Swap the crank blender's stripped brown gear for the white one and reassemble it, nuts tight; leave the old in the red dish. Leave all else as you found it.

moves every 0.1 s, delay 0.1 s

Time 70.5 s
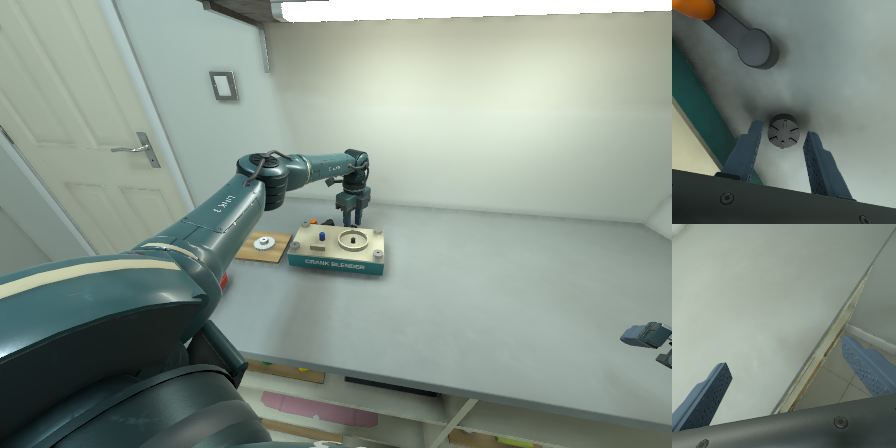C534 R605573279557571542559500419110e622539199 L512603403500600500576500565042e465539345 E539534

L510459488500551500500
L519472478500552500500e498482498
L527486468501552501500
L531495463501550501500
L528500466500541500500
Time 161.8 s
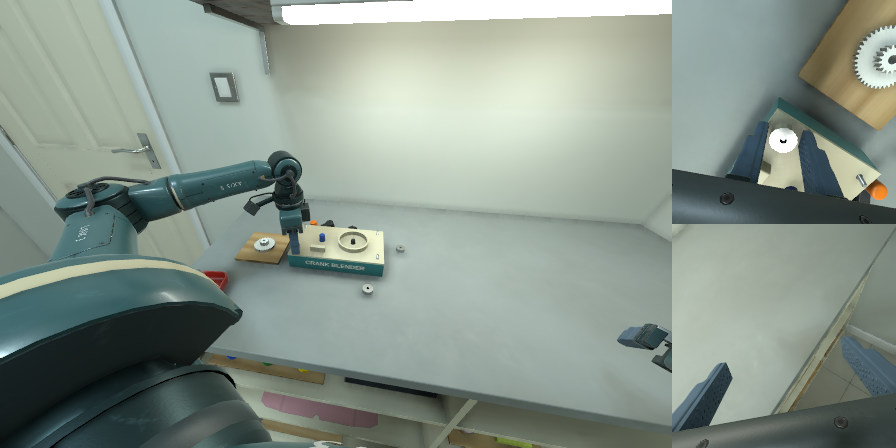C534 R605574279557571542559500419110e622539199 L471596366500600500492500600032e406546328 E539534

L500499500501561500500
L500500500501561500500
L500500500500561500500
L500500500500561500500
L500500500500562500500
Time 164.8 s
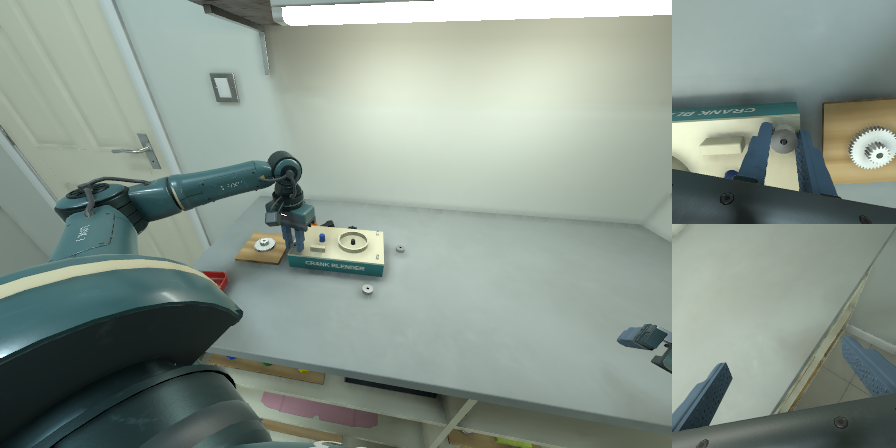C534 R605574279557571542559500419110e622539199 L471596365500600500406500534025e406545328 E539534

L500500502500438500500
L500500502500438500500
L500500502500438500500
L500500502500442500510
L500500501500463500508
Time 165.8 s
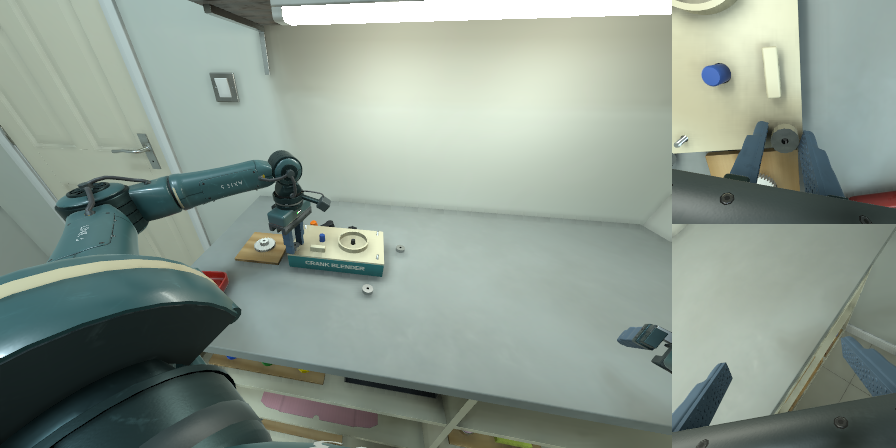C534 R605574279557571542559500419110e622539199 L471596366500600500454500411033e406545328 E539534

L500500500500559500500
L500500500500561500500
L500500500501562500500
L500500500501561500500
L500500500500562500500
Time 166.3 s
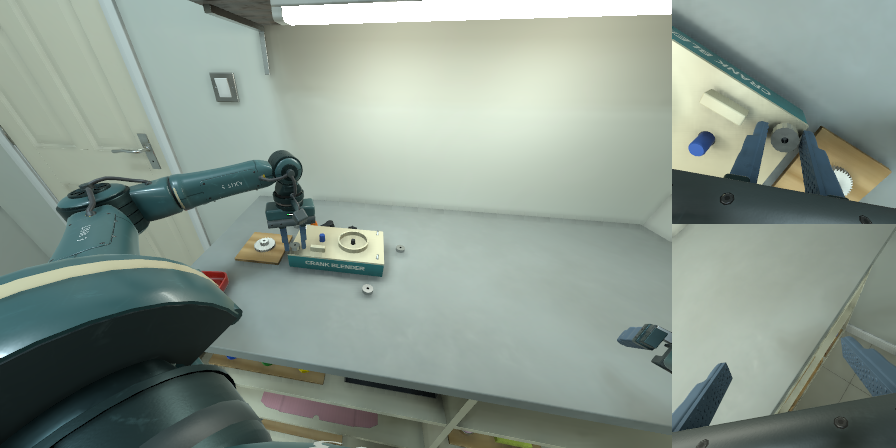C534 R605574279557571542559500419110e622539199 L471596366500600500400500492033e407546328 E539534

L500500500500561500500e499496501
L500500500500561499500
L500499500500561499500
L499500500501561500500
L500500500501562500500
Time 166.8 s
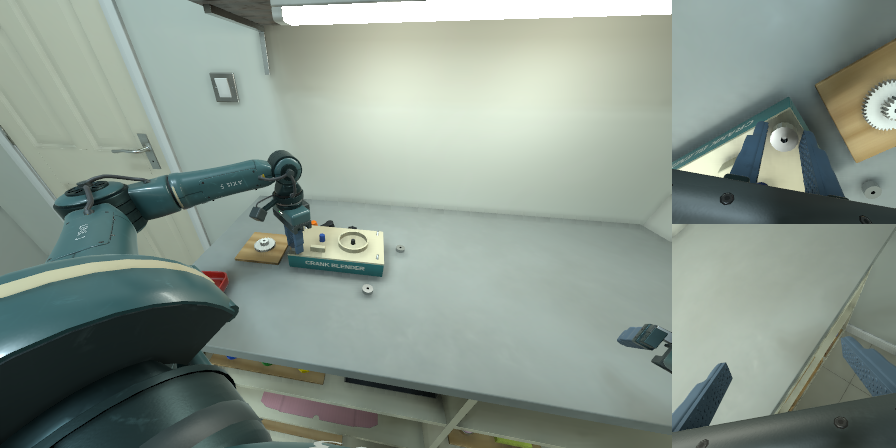C534 R605574279557571542559500419110e622539199 L471596366500600499450501586033e406545328 E539534

L500500500501562500500
L500500500500561500500
L500500500500561500500
L500500500500562500500
L500500500501562500500
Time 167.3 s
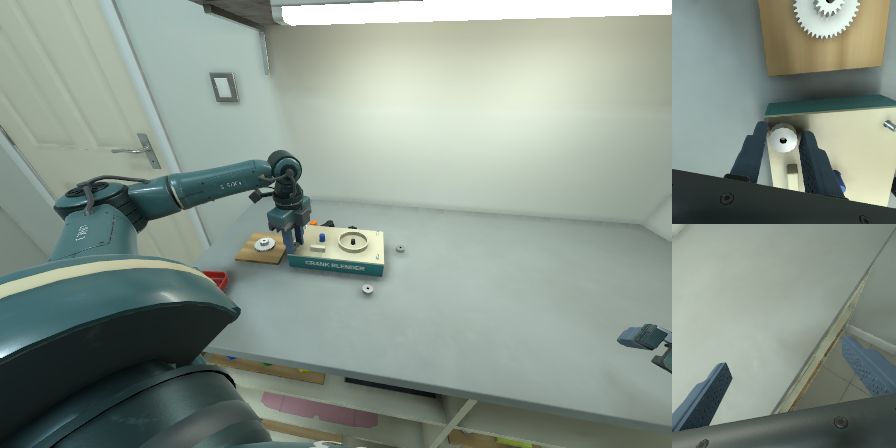C534 R605574279557571542559500419110e622539199 L471596366500600500556500583033e406545328 E539534

L500500500501562500500
L500500500500561500500
L500500500500561500500
L500500500501562500500
L500500500501558500500
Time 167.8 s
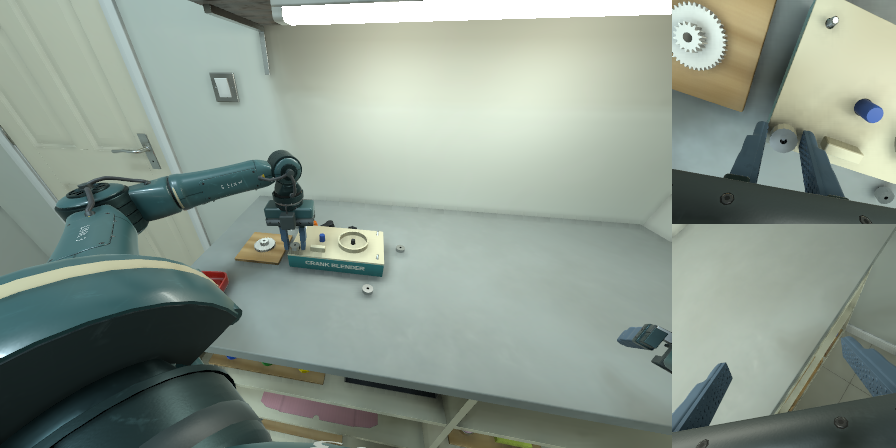C534 R605574279557571542559500419110e622539199 L471596366500600499599500486033e406546328 E539534

L500500500500537500500
L500500500500514500500
hold
hold
L500500500500499500468
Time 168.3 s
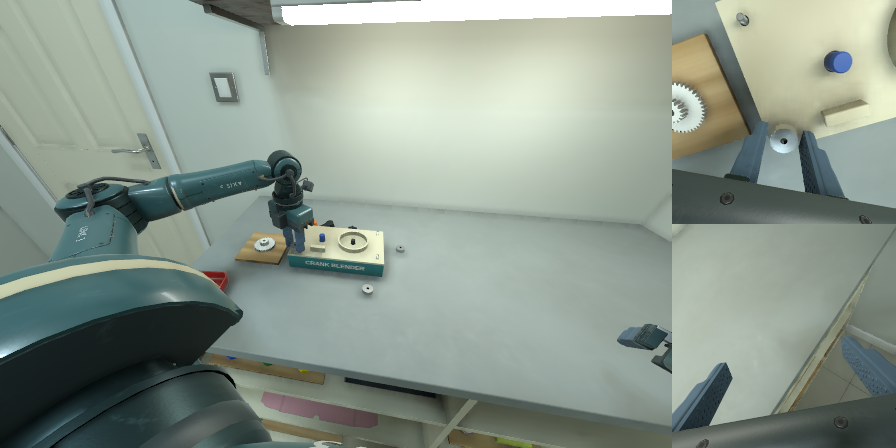C534 R605574279557571542559500419110e622539199 L471596366500600500576500435033e406546328 E539534

hold
hold
hold
L500500500500496500500
L500500500500477500500e500498501
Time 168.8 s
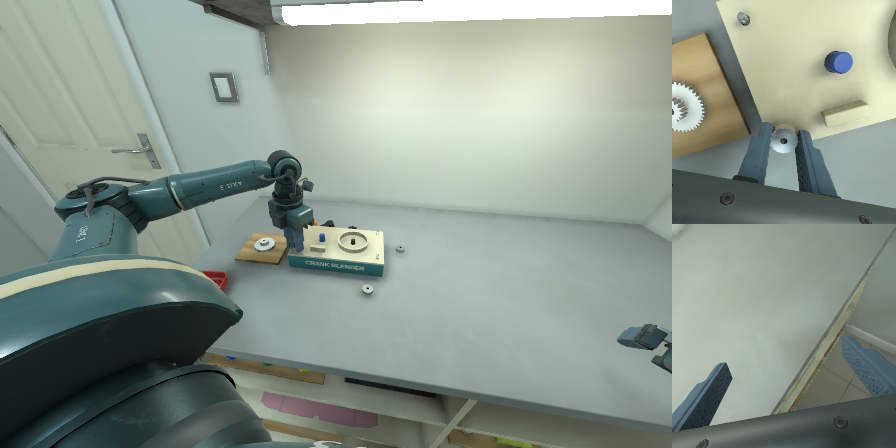C534 R605574279557571542559500419110e622539199 L471596366500600500577500436024e406546328 E539534

L500500500499455500500
L500500500499444500500
L500500500499441500500
L500500500500441500500
L500500500500441500500
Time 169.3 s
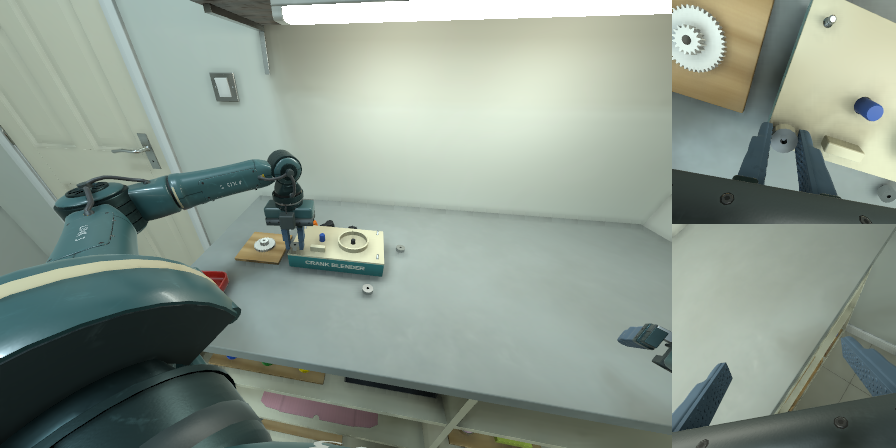C534 R605574279557571542559500419110e622539199 L471595366500600500600500506024e406545328 E539534

L500500500499441500500
L500500500499442500500
L501500500499442500500e499497501
L501500500500441500500
L501500500500441500500
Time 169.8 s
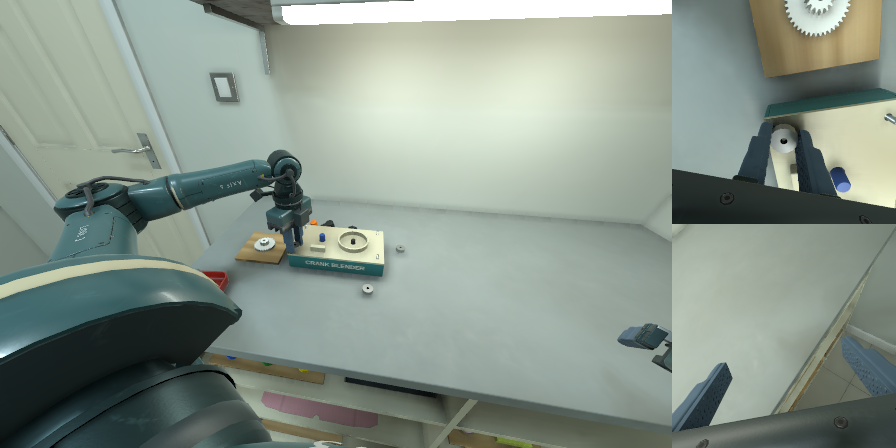C534 R605574279557571542559500419110e622539199 L471595366500600500543500590024e406545328 E539534

L501500501499442500500
L501500501499442500500
L501500501500442500500
L501500501500441499500
L501500501500441499500
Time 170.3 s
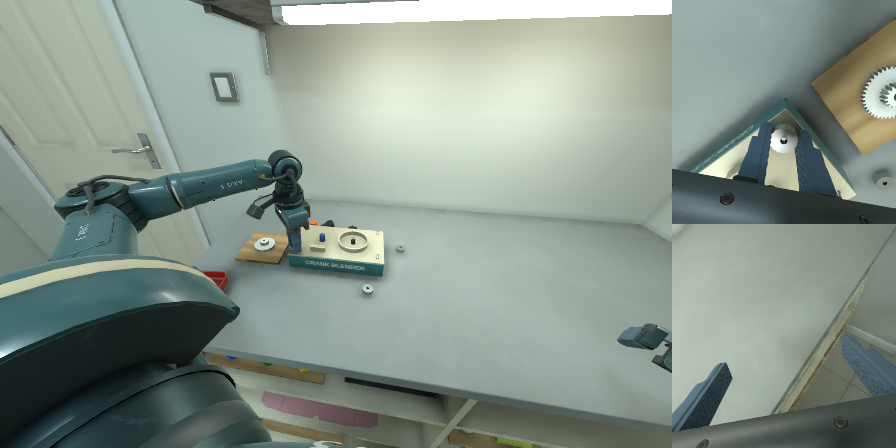C534 R605574279557571542559500419110e622539199 L471595366499600500442500582024e407545328 E539534

L501500501500441500500
L501500501500442500500
L500500501500441500500
L500500501500442500500
L500500501500441500500
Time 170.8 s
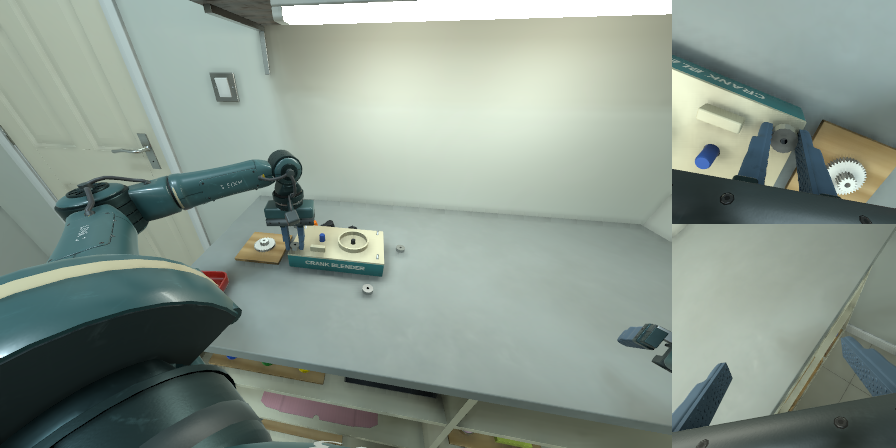C534 R605574279557571542559500419110e622539199 L471595365500600500401500489024e406545328 E539534

L500500501500441500500
L500500501500441500500e500498501
L500500501499441499500
L500500501500442499500
L500499501500446500500
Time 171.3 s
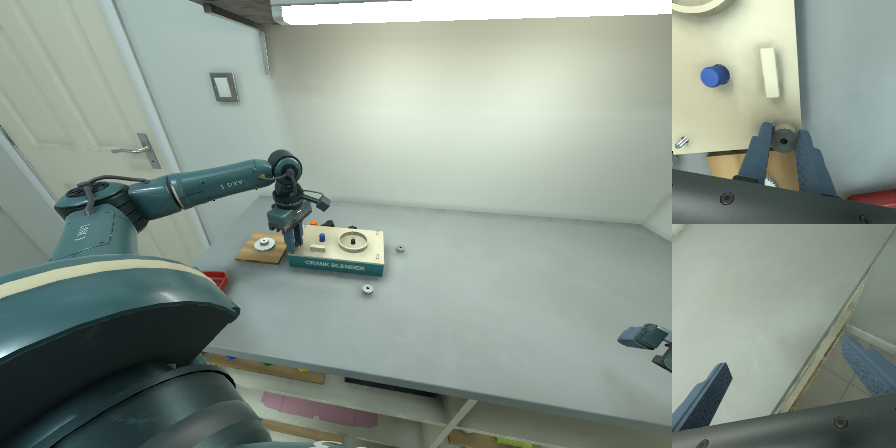C534 R605574279557571542559500419110e622539199 L471595366500600500463500407024e406545328 E539534

L500498500500465501500
L500497500
L500498500500498500500
L500499500
hold
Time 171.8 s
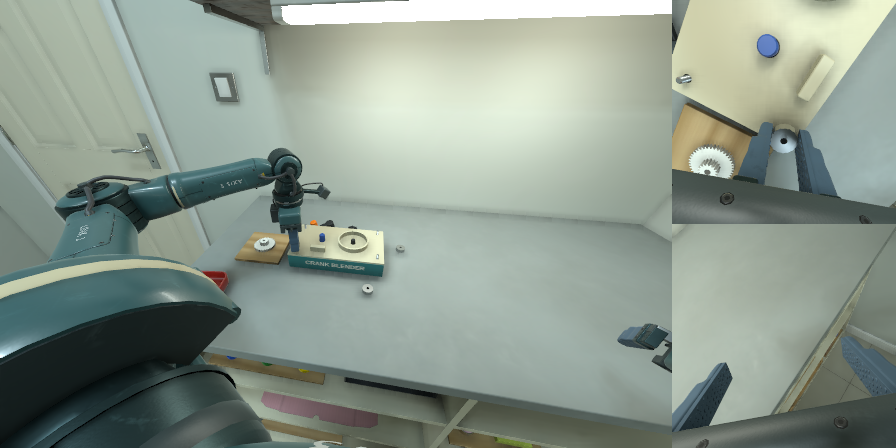C534 R605574279557571542559500419110e622539199 L471594366500600500514500401024e407545328 E539534

hold
L499486498500516500500
L497474494500532500500
L490476481500545500500
L483488469500552500500
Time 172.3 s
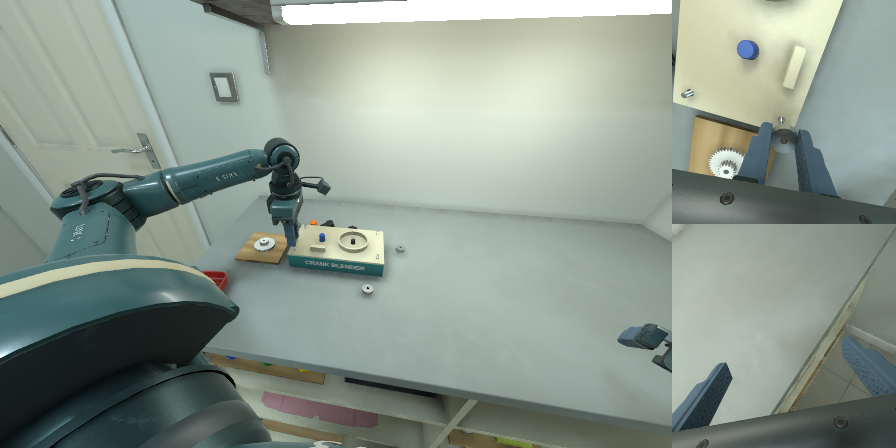C534 R605574279557571542559500419110e622539199 L470588364500600500483500401024e406544327 E539534

L481504466500555500500
L484517471500556500500
L491533482500555500500
L496544492500554500500
L499542498500545500500
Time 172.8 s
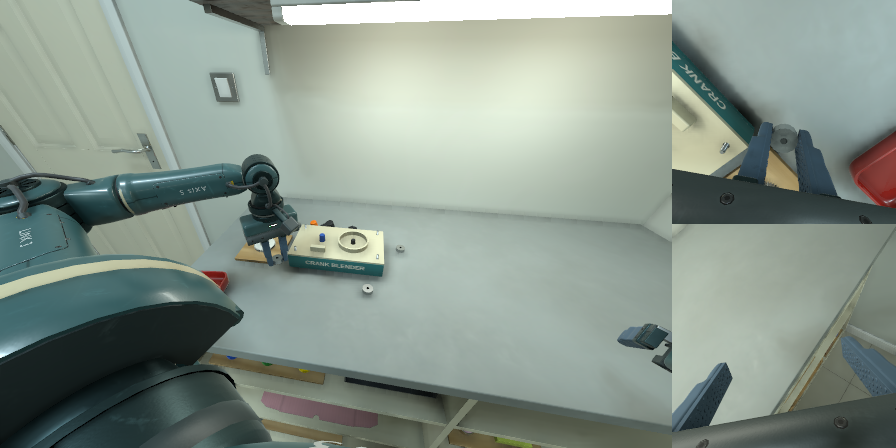C534 R605574279557571542559500419110e622539199 L463596350500600500408500460024e396539317 E539534

L500533500501534500500
L500521500501519500500
L500512500
L500505500
L500502500500500500500
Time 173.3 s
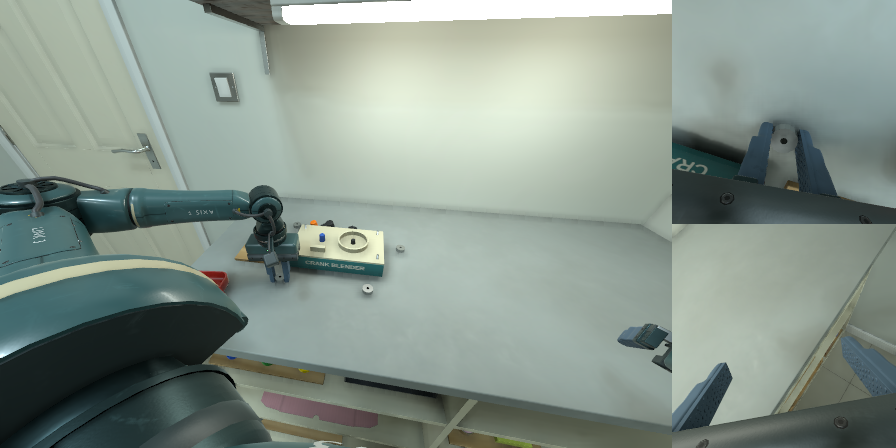C534 R605574279557571542559500419110e622539199 L462609350500600500400500501024e396540317 E539534

hold
hold
L500500500500500500512
hold
L500499500
L500496500500502500500
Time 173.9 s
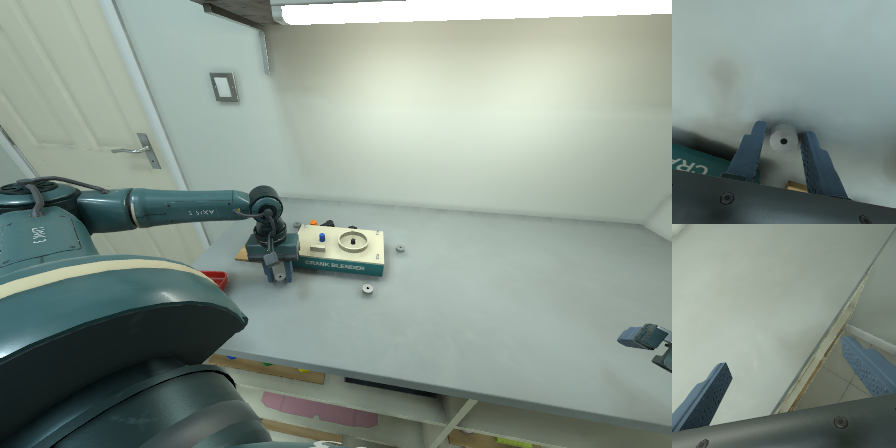C534 R605574279557571542559500419110e622539199 L462609350500600500400500502036e396540317 E539534

L500484500500514500500
L500469500500529500500
L502457501500543500500
L507453504500551500492
L519464511500555500500
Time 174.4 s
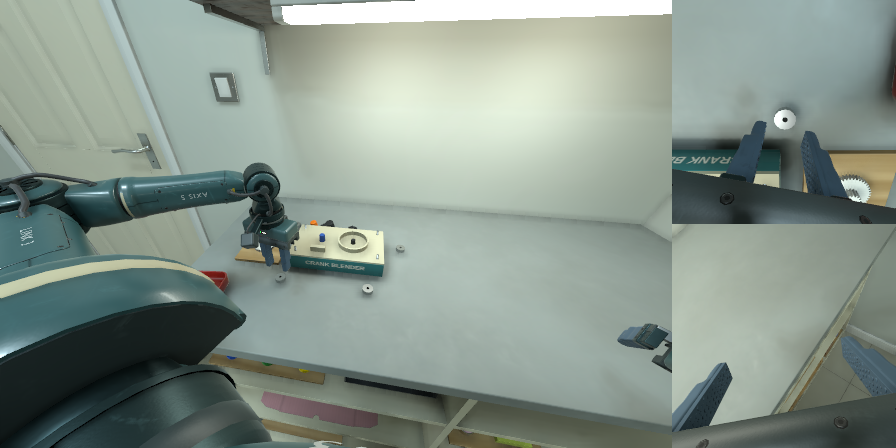C534 R605574279557571542559500419110e622539199 L463594350500600500412500548036e395539317 E539534

Re499500500 L531478518500556500500e529512531
L541490524500556500500e538513537
L546497526501554500500e545512536
L542500523501546500500e541509529
L532500518500535500500
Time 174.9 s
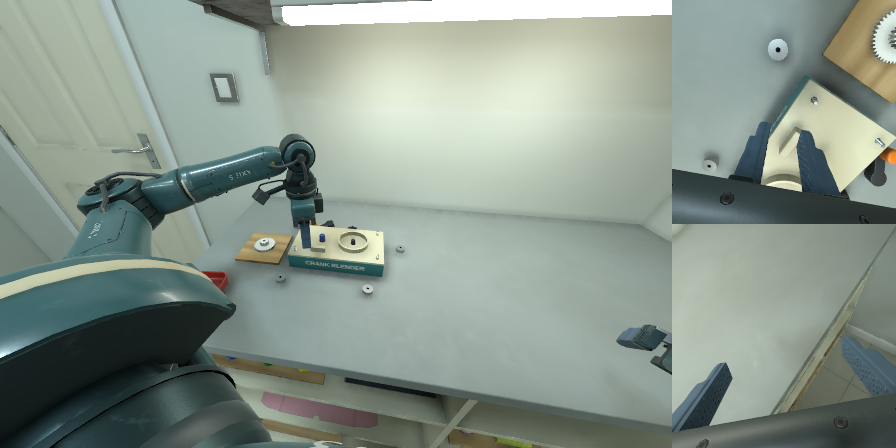C534 R605575279557571542559500419110e622540199 L482586361500600500492500600028e411545331 E539534

L516500510500519500500
L506501503501507500500
hold
hold
L499513500500500500500
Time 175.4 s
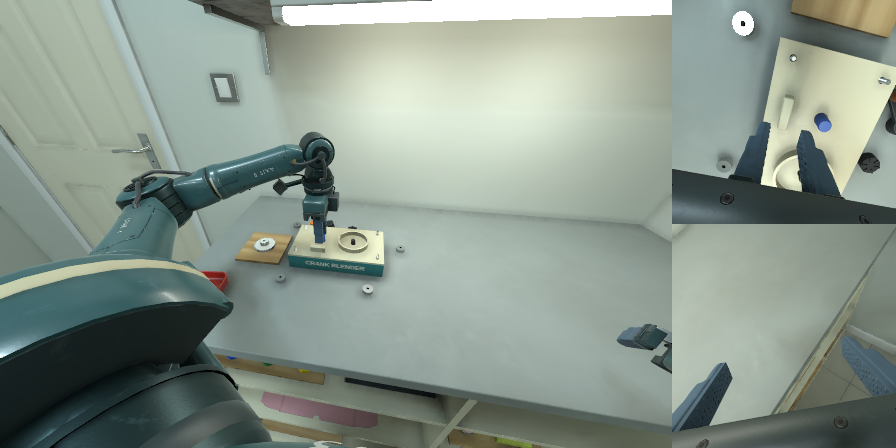C534 R605574279557571542559500419110e622540199 L488586364500600500516500599028e420547337 E539534

L499525500
L499526500
L500520500
L500511500
hold
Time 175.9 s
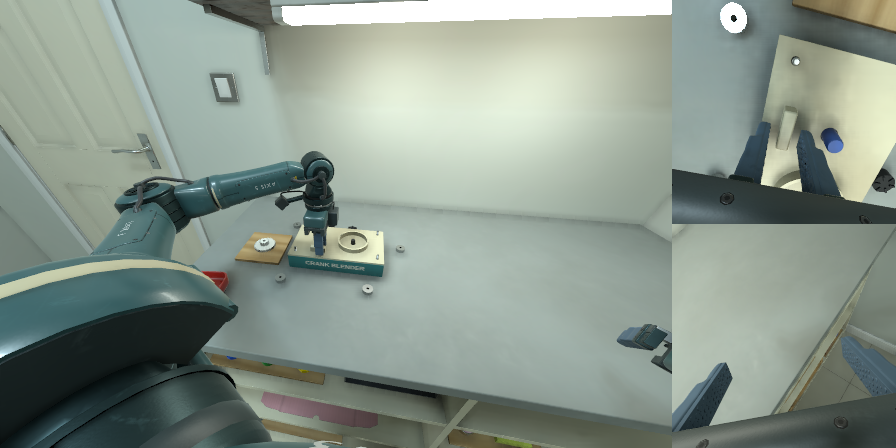C534 R605575279557571542559500419110e622540199 L488597364500600500517500599028e419549336 E539534

hold
L500500500500500500472
hold
hold
hold
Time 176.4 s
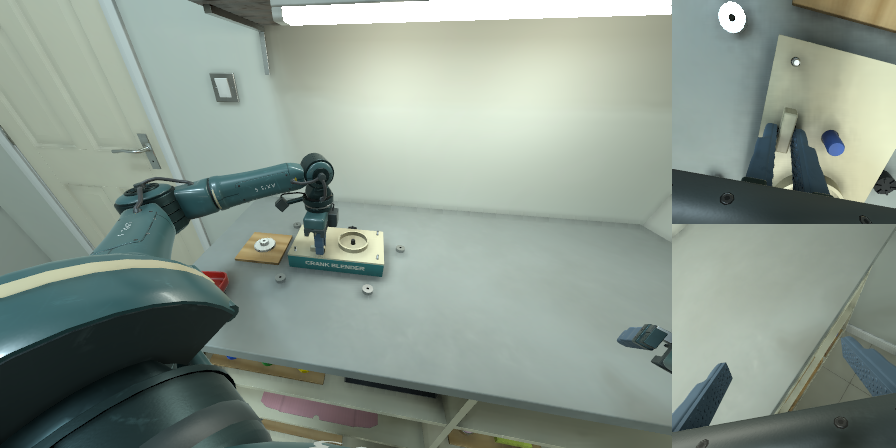C534 R605575279557571542559500419110e622540199 L488597364500600500517500599012e419549336 E539534

hold
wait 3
L500484500
L502470498
L514465492500502499500
L527472485500504499500
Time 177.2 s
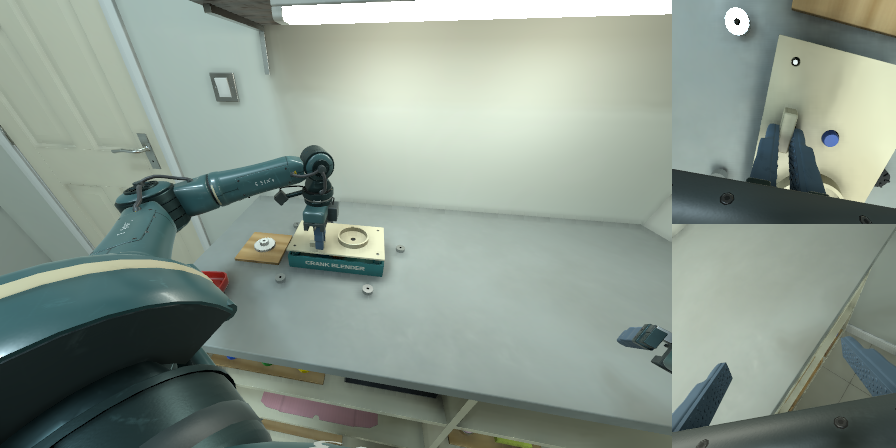C534 R605574279557571541559500419110e622540199 L488593364499600500516500599012e420548336 E539534

L541483478500505500500
L550493473500506500500
L553499470500507499500e543502513
L554500470500507499500e544496511
L554499470501506499500e548490509
